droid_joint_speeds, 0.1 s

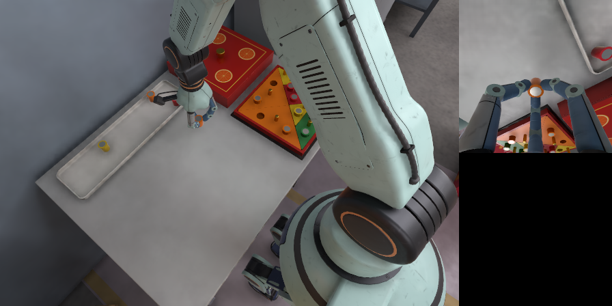R joints 10 33 111 3 29 54, 445 -77 859, 1 1 -100, 41 -91 0, 19, tips 0 -17 146, 15 9 146, -15 9 146. Torso joints 285. Base. Camera 84 231 1514, 30 -37 -88, -79 -61 -1

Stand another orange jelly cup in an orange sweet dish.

[0.47, -0.13, 0.34, 0.16, -0.19, -0.62, 0.97, 0.000, 0.000, 0.000, 0.000, 0.000, 0.000, 0.000, 0.000, 0.000, 0.000, 0.000, 0.000, 0.00]
